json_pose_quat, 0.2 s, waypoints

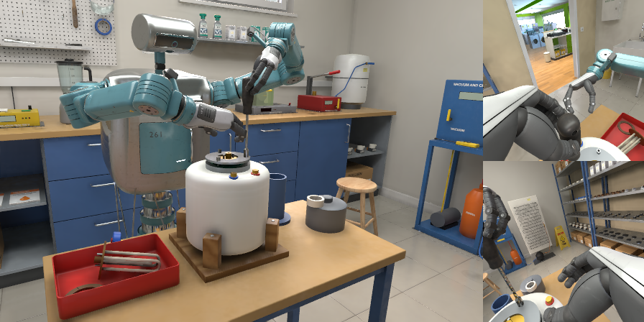R 596 -6 1090, -58 58 -57, 71 70 0, 45, tips 15 17 124, 21 77 126, 4 77 125. L 509 117 1197, -19 -51 -84, -94 35 0, 23, tips 15 -27 124, 23 -65 126, 4 -64 125. Base. Camera 1330 -410 1243, -82 51 -26, 52 85 3
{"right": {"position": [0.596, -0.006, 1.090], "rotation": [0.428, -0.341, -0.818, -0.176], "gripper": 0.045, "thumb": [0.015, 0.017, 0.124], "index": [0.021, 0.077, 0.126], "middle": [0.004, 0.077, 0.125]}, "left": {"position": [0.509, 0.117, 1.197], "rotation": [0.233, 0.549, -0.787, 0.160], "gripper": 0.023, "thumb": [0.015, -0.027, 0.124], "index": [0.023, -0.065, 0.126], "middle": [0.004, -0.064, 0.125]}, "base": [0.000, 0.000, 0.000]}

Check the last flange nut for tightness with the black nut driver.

{"right": {"gripper": 0.046}, "left": {"position": [0.509, 0.117, 1.198], "rotation": [0.232, 0.548, -0.787, 0.161], "gripper": 0.007, "thumb": [0.021, -0.071, 0.103], "index": [0.020, -0.035, 0.113], "middle": [0.005, -0.050, 0.119]}}
